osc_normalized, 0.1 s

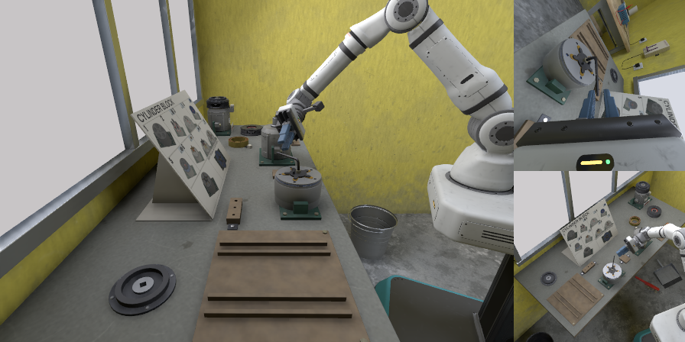R 586 229 133, -12 91 -39, 30 40 86, 15. Base. Camera 321 922 369, 42 -81 -40, -89 -45 -1

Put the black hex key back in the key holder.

[-0.004, 0.031, -0.017, 0.000, 0.000, 0.000, 0.73, 0.000, 0.000, 0.000]
